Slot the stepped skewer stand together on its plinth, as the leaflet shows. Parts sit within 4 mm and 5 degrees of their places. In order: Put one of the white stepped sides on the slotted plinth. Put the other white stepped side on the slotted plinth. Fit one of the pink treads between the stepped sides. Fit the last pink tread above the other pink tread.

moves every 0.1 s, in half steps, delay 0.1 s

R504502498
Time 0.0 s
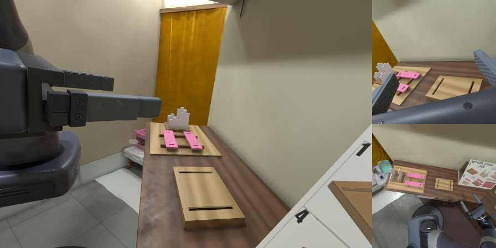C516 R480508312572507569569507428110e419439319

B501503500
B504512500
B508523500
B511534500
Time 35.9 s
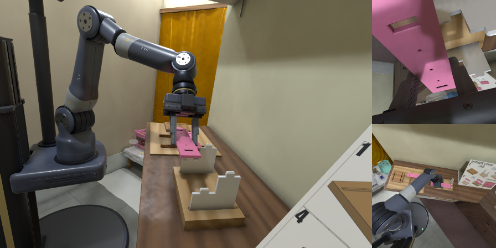C516 R502544357510582444598500518044e420472418

hold
R500500502
hold
R500500502
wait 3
R514510481
R527522462
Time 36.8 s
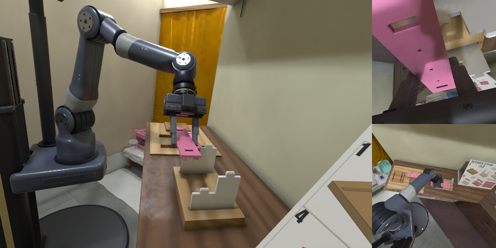C516 R502544358510582444598500518044e420472418

R534530455
R532528456
R525524464
R520524472
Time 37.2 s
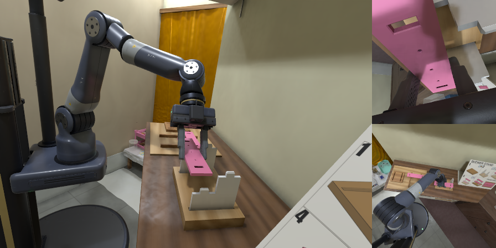C516 R509550349510582444598500518044e429476413

R511522483
R504518494502500500500
R500518500
R500518500
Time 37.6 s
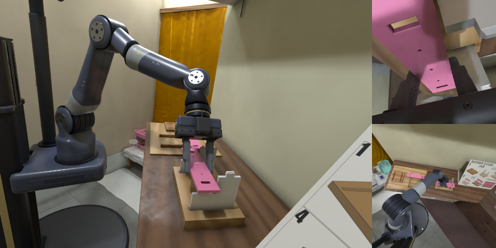C516 R512555344510583444598500518044e433479410

R498520500
R498520500
R498514502
R498504502
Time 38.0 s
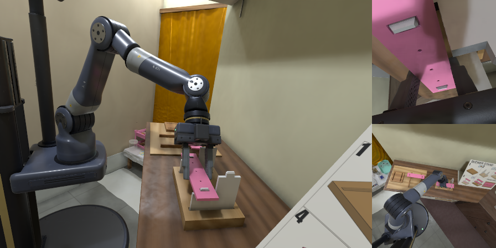C516 R512559344510583445598500518044e434480409

R498504502500500500500
hold
R498504500500500500514
hold
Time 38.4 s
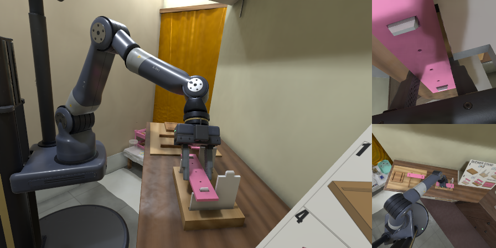C516 R512559344510583444598500518044e434480409

hold
hold
R500492502500500500506
R499462508
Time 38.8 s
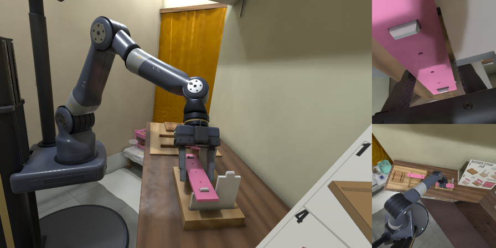C516 R512560344510583444598500518062e434480409

R497430514
R495414516
R497414518500500500511
R498428526
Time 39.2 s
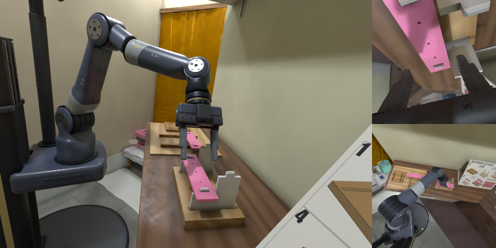C516 R511545347510583445598500518068e430477412

R497442540498500500500
R499470562
R499490584496500500500
R500506596494500500500
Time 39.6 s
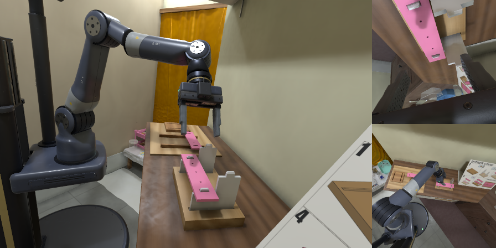C516 R511535358510582444598500518075e426475416

R500512604
R500514602496500498500
R500514602496500498500
R500514604496500500500
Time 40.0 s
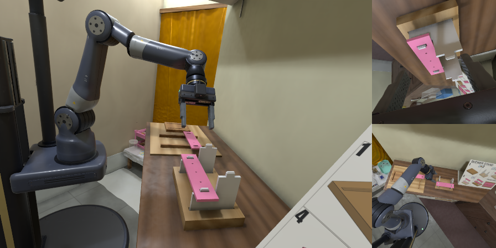C516 R511538381511579440598500518075e423473424

R500514602
R500516604498500500500
R500514602496500500500
R500514600496500500500
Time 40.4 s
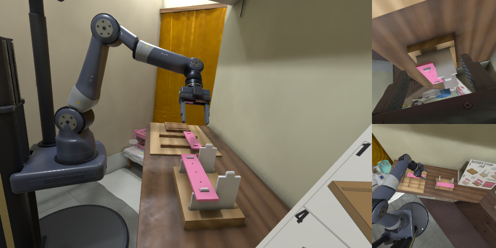C516 R511541404511578438598500518075e423473431

R502514600496500500500
R502514602
R500518598498500500500
R499526586496500498500
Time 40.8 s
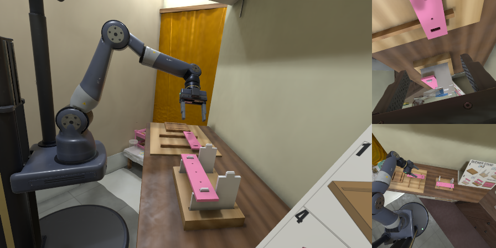C516 R512544427511576436598500518075e427475439

R500538570
R500552546
R498560524
R499540508
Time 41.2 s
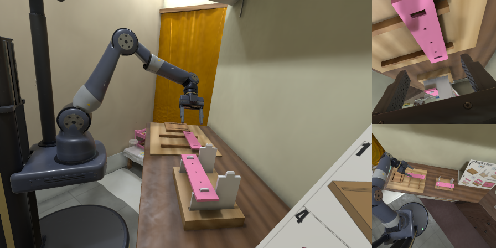C516 R512554441512574434598500518075e433479447

hold
hold
hold
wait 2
R498498498
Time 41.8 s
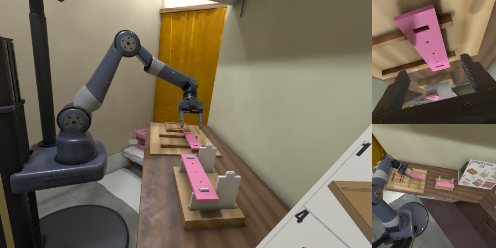C516 R512558442512575435598500518075e434480448

R498498496
hold
hold
hold
R502520480500500500494
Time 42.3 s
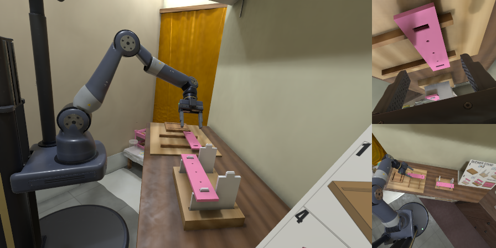C516 R512557441512575435598500518075e434480448

R505542462500500500484
R507546458
R507538466502500500500
R504532470
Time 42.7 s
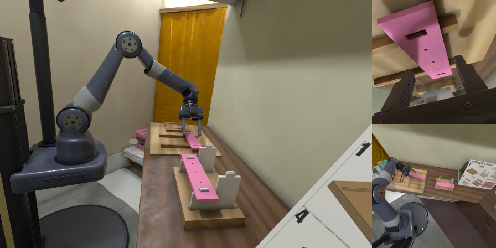C516 R513566434512575435598500518059e437481446

R502524476
R499514486
hold
hold
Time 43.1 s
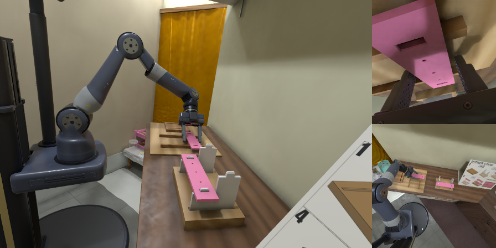C516 R514570430512575435598500518059e439482445

R500498500500500500460
R500498498500500500460
R500500498500500500460
R498500500500500500460
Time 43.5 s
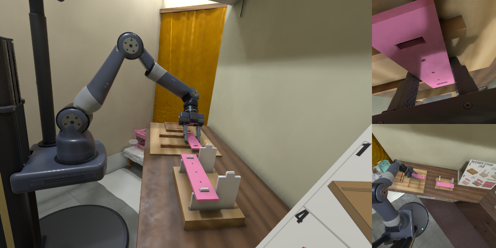C516 R514570430512575435598500518045e439482445

R498500500500500500490
R498500500500500500490
R500500498500500500490
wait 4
R498470494
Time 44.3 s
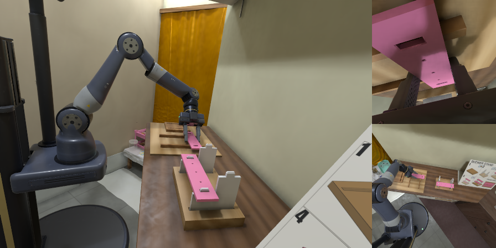C516 R514570430512575435598500518044e439482445

R497436488
R496412478
R495408467
R494416455
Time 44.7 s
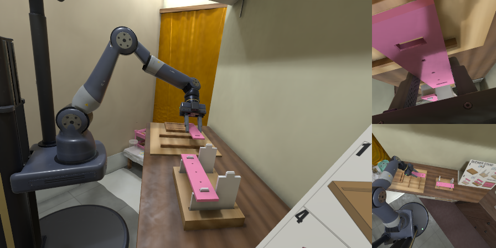C516 R514556427512575435598500518044e434479442

R492430445
R492446429
R489466415
R488484405
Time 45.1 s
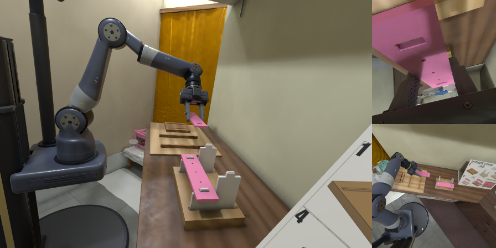C516 R512542413512575435598500518044e426474436

R486492397
R487494393
R489494395
R487494395
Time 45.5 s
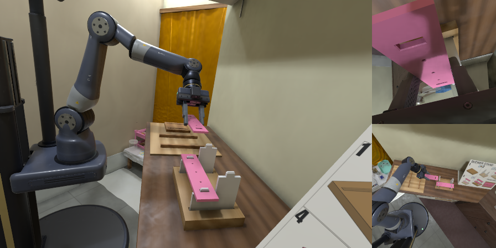C516 R509540390512575435598500518044e422472429

R487494395
R487494395
R488496403
R493498439
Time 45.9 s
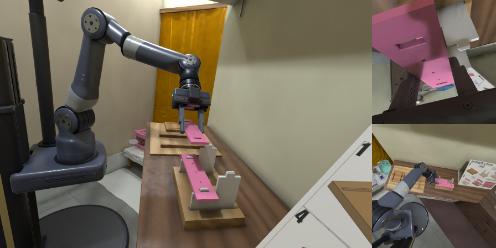C516 R506539367512575435598500518044e420472423

R497498482
R500498502
hold
hold
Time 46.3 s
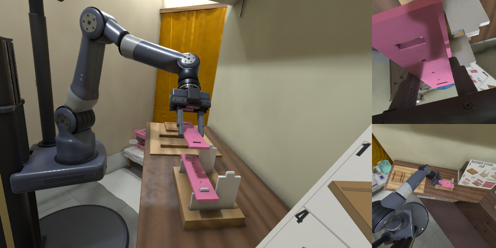C516 R506539362512575435598500518044e420472421

hold
R500500502
hold
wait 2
R519502486
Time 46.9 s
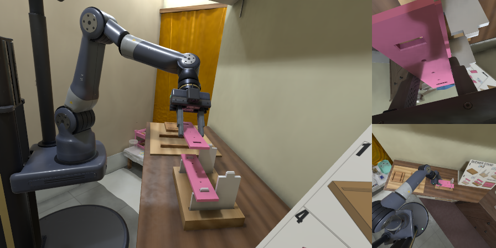C516 R506539362512575435598500518044e420472421

R538506471
R545508464
R543506465
R543506465
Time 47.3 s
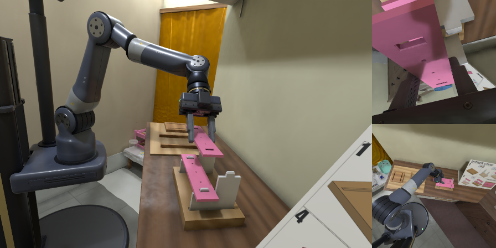C516 R514541356511575435598500518044e427475418

R543506465
R534508473
R524510480
R513514489
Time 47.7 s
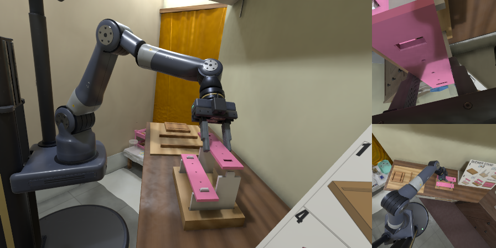C516 R522543349512575435598500518044e436480414

R504516496
R500516500
R498516502
R498520502
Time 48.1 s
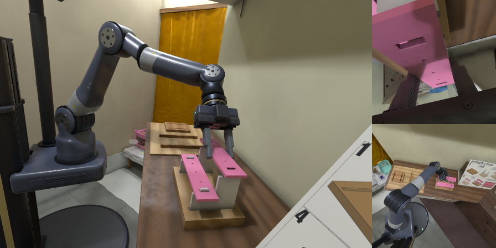C516 R524546348512575435598500518044e439482413

R498520502
R500512500
hold
hold
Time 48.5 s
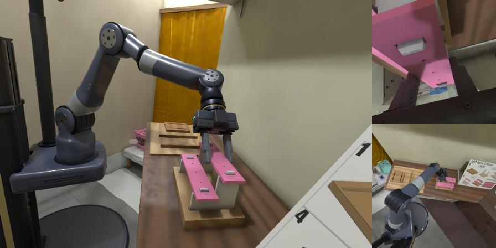C516 R524549348512575435598500518044e439482413

R500504500500500500514
hold
hold
hold
R495488508500500500517
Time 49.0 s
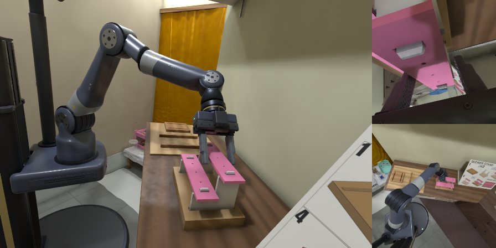C516 R524550348512575435598500518058e440482412

R495470518
R494454526500500500533
R494444528
R494436530
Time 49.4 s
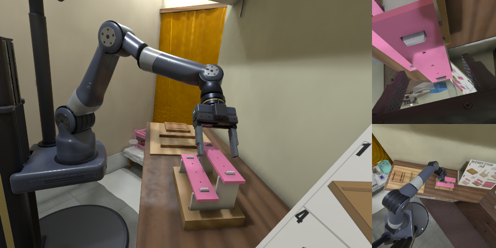C516 R523544352512575435598500518083e437481414

R493430532
R494426530
R494424530
R494442524
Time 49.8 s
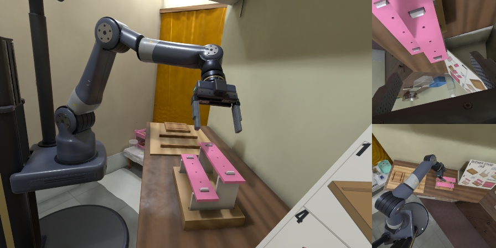C516 R522529358512575435598500518099e433478418

R495472512
R498496502
hold
hold
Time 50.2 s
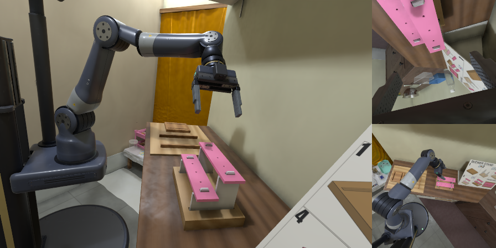C516 R521522362512575435598500518099e432477419

hold
hold
hold
hold
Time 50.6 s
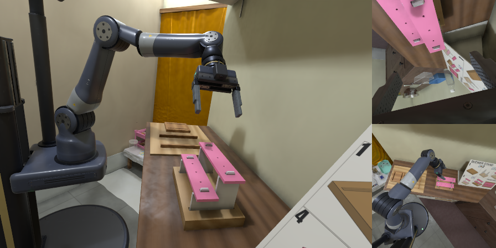C516 R521522362512575435598500518099e432477419

hold
hold
hold
hold
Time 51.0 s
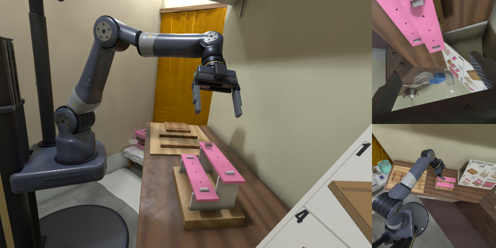C516 R521522362512575435598500518099e432477419

done
